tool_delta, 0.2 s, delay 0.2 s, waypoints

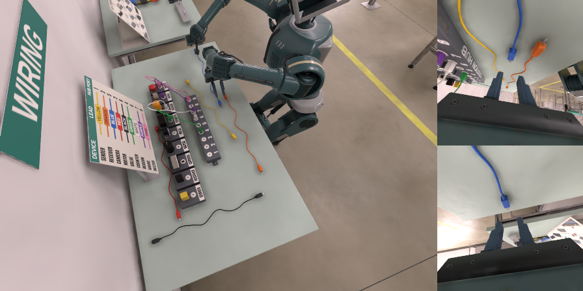R -195 865 1202, -22 77 60, -94 0 -34, 30. L -32 866 778, 23 72 -65, 94 1 33, 30. Base. Camera 1740, -4 88 47, 100 5 0

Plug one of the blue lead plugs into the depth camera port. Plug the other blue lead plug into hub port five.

R519500523500500500500 L519494524500500500500 B500500500
